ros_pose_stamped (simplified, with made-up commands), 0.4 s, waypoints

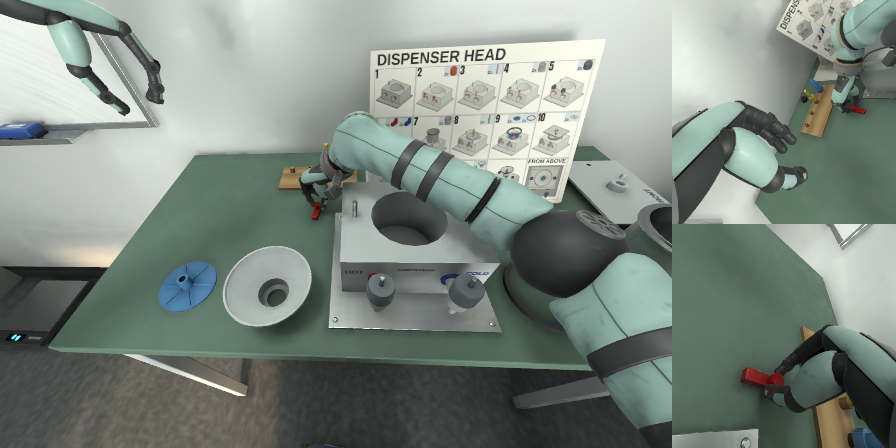R 635 136 21, 0 0 -100, 44 90 0, 5, tips 13 27 104, 13 52 105, 5 37 56. L 529 312 286, 0 0 -100, -91 42 0, 26, tips 12 -20 104, 21 -58 106, 5 -58 106. Base. Camera 258 16 392, 65 14 -75, 15 -99 -5
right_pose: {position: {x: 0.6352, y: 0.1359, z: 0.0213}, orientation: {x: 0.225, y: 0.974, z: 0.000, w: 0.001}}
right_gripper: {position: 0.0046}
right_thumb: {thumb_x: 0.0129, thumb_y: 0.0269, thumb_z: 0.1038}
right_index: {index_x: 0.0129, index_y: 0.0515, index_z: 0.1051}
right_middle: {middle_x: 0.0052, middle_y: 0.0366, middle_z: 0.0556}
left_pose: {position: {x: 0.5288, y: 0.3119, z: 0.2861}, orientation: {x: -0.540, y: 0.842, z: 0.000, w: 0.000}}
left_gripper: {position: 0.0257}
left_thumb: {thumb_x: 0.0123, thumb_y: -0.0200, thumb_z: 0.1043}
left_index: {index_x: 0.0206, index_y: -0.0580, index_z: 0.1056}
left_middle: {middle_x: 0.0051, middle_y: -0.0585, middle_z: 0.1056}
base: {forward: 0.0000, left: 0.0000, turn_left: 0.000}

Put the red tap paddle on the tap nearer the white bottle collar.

right_pose: {position: {x: 0.6352, y: 0.1359, z: 0.0273}, orientation: {x: 0.222, y: 0.975, z: 0.002, w: -0.003}}
right_gripper: {position: 0.0000}
right_thumb: {thumb_x: 0.0131, thumb_y: 0.0308, thumb_z: 0.1027}
right_index: {index_x: 0.0130, index_y: 0.0471, index_z: 0.1039}
right_middle: {middle_x: 0.0052, middle_y: 0.0376, middle_z: 0.0552}
left_pose: {position: {x: 0.5292, y: 0.3127, z: 0.2859}, orientation: {x: -0.540, y: 0.842, z: 0.001, w: -0.001}}
left_gripper: {position: 0.0262}
left_thumb: {thumb_x: 0.0122, thumb_y: -0.0199, thumb_z: 0.1043}
left_index: {index_x: 0.0206, index_y: -0.0578, index_z: 0.1056}
base: {forward: 0.0003, left: 0.0002, turn_left: 0.000}
